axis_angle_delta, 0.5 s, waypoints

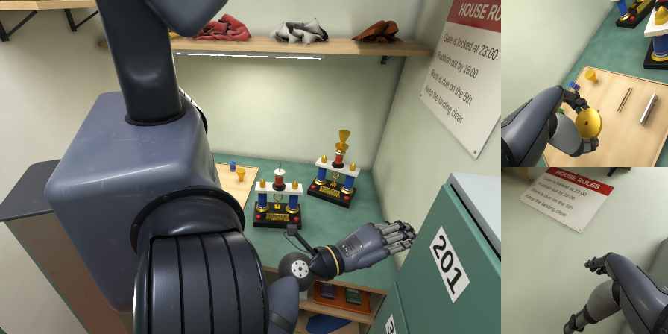R 469 -83 1138, 84 -2 -54, 54 -2 84, 96, tips 15 -12 123, 21 106 124, 4 106 125, -13 107 122, -28 104 102. L 121 590 984, 0 0 -100, -87 -50 0, 47, tips 15 -15 125, 24 -76 126, 6 -77 125, -10 -43 56, -22 -42 51. Base. Camera 78 -360 1602, 24 80 -55, 96 -29 -1

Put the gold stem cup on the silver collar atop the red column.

right position: 0.0 0.0 -0.1; thumb: 0.0 0.0 0.0; index: 0.0 0.0 0.0; middle: 0.0 0.0 0.0; ring: 0.0 0.0 0.0; little: 0.0 0.0 0.0
left position: 16.7 -8.6 7.1; rotation: -0.06 -0.05 -1.00 11.1; gripper: 3.2; thumb: 0.2 -1.9 -0.3; index: -0.1 0.9 -0.1; middle: -0.1 0.9 -0.2; ring: 0.0 0.0 0.0; little: 0.1 0.1 0.1
base: 0.0 0.0 0.0
